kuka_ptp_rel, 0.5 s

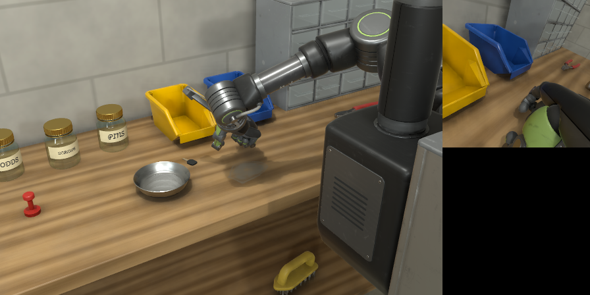R joints 114 17 61 98 73 87 -21, 538 -18 35, 38 14 -91, 32 -95 -1, 23, tips 18 24 98, 20 76 97, 6 50 71, -12 46 64, -26 44 58. Torso joints 710. Camera -329 476 575, 77 -42 -49, -49 -87 -2

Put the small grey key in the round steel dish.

PTP_REL {A1 -2.43, A2 -8.57, A3 2.13, A4 -6.52, A5 2.23, A6 2.24, A7 2.06}
GRIP(22.7)
